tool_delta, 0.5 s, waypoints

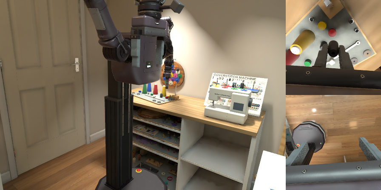R 18 50 584, 0 100 0, -59 0 -81, 110. L 228 357 1734, 0 100 1, -7 1 -100, 23. Base. Camera 1251, 1 25 97, 100 -3 0

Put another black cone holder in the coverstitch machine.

R500500500 L652604451500500500495 B500500500
